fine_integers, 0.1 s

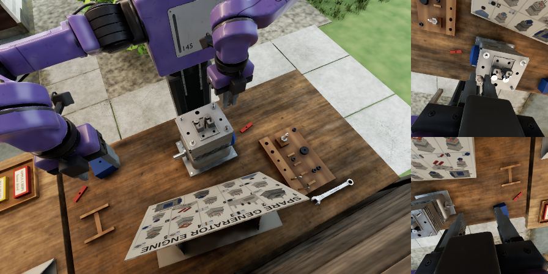R 390 -383 1126, 0 0 -100, -1 -100 0, 60. L 343 -36 1102, 1 1 -100, 1 -100 -1, 16. Base. Camera 627 -217 1539, -43 16 -89, 43 90 -4
38991,-38287,112565,31391,-169,-15,6041,34336,-3558,110180,-31338,-83,-89,1592,0,0,0

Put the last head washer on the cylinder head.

38994,-38273,112553,31398,-167,-11,6041,30836,-9442,108469,-31408,-76,-37,1303,-2,0,0
